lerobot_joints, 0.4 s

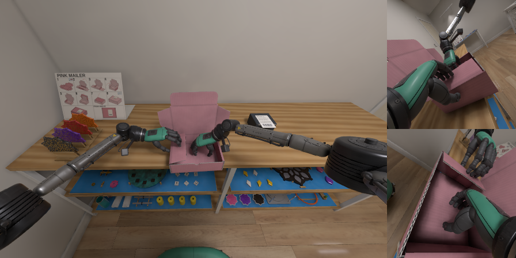R joints 74 32 -91 76 -77 45 130, 523 -44 17, 3 0 -100, 17 99 0, 52, tips 15 14 124, 21 80 125, 4 80 125, -13 81 122, -27 83 109. L joints 45 39 -48 73 -54 62 93, 516 96 78, 5 -56 -82, -9 82 -57, 52, tips 15 -14 124, 21 -80 125, 4 -80 125, -13 -80 122, -28 -83 109. Torso joints 285. Base. Head 0 37. Camera 120 0 547, 75 0 -67, 0 -100 0
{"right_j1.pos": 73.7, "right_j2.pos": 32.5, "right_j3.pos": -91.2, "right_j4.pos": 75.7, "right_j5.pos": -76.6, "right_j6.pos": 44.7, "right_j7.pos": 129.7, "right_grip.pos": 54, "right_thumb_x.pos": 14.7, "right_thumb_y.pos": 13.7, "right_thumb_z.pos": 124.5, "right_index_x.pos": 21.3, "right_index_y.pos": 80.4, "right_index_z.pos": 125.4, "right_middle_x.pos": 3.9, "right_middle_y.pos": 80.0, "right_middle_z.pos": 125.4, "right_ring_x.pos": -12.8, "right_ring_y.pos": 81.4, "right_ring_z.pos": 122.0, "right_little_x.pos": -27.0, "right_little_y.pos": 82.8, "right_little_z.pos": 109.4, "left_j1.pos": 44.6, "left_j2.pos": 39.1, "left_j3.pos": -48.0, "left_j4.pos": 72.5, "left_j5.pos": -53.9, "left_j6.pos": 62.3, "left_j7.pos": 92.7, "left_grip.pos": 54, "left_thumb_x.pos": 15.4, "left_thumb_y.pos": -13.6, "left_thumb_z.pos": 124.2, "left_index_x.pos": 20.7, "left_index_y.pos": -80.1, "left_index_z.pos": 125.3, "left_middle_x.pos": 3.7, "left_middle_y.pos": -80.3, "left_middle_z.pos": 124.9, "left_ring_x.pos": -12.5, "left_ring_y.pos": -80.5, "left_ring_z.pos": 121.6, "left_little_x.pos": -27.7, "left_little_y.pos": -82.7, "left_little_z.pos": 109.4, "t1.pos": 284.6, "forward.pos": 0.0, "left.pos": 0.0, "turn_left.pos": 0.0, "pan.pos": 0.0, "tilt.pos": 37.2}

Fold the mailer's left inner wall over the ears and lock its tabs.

{"right_j1.pos": 72.4, "right_j2.pos": 31.8, "right_j3.pos": -91.0, "right_j4.pos": 74.1, "right_j5.pos": -76.0, "right_j6.pos": 44.4, "right_j7.pos": 127.5, "right_grip.pos": 38, "right_thumb_x.pos": 12.4, "right_thumb_y.pos": 20.6, "right_thumb_z.pos": 124.2, "right_index_x.pos": 21.6, "right_index_y.pos": 79.8, "right_index_z.pos": 125.6, "right_middle_x.pos": 3.5, "right_middle_y.pos": 80.1, "right_middle_z.pos": 125.8, "right_ring_x.pos": -12.8, "right_ring_y.pos": 81.4, "right_ring_z.pos": 122.0, "right_little_x.pos": -27.0, "right_little_y.pos": 81.9, "right_little_z.pos": 109.3, "left_j1.pos": 44.8, "left_j2.pos": 38.0, "left_j3.pos": -47.9, "left_j4.pos": 69.5, "left_j5.pos": -52.9, "left_j6.pos": 65.1, "left_j7.pos": 90.2, "left_grip.pos": 44, "left_thumb_x.pos": 15.4, "left_thumb_y.pos": -18.1, "left_thumb_z.pos": 124.2, "left_index_x.pos": 20.7, "left_index_y.pos": -75.6, "left_index_z.pos": 125.3, "left_middle_x.pos": 3.7, "left_middle_y.pos": -77.0, "left_middle_z.pos": 125.4, "left_ring_x.pos": -12.5, "left_ring_y.pos": -74.9, "left_ring_z.pos": 121.6, "left_little_x.pos": -27.7, "left_little_y.pos": -77.2, "left_little_z.pos": 109.4, "t1.pos": 284.0, "forward.pos": 0.0, "left.pos": 0.0, "turn_left.pos": 0.0, "pan.pos": 0.1, "tilt.pos": 37.2}
